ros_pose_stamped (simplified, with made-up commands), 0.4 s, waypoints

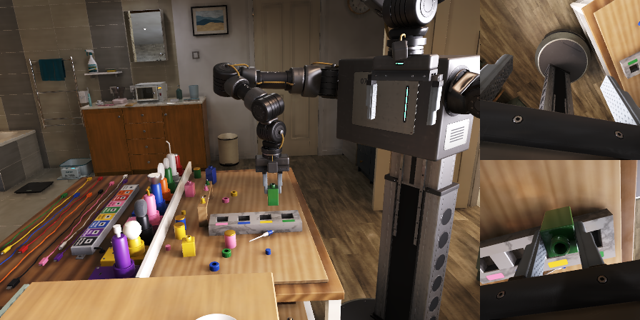R 367 -237 117, 0 0 -100, -82 57 0, 35. L 380 220 433, 0 0 -100, 23 -97 0, 110. Base. Camera 1038 647 580, -50 -81 -30, -84 54 -5
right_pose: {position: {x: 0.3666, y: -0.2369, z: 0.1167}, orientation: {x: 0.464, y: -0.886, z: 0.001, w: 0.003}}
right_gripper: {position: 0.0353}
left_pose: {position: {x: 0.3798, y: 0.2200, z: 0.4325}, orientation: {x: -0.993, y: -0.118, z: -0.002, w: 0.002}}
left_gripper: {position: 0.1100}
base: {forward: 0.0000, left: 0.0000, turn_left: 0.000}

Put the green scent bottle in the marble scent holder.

right_pose: {position: {x: 0.3683, y: -0.1646, z: 0.1075}, orientation: {x: 0.483, y: -0.875, z: 0.001, w: 0.003}}
right_gripper: {position: 0.0000}
left_pose: {position: {x: 0.3798, y: 0.2202, z: 0.4325}, orientation: {x: -0.993, y: -0.118, z: -0.002, w: 0.001}}
base: {forward: 0.0006, left: 0.0000, turn_left: 0.000}
